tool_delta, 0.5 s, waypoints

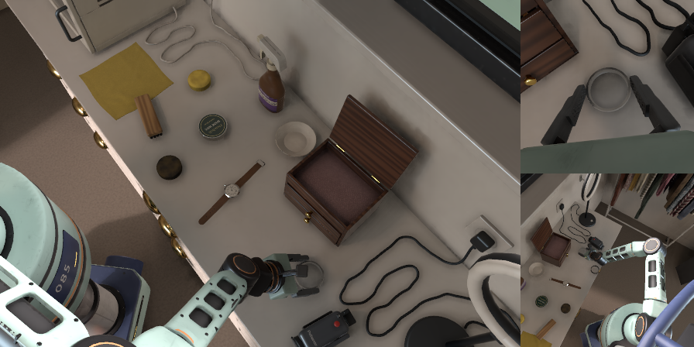R 125 1041 237, 71 68 19, 26 0 -97, 67. Camera 1066, 1 90 43, 100 -1 0

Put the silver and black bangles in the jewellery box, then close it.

R618460442513500488490
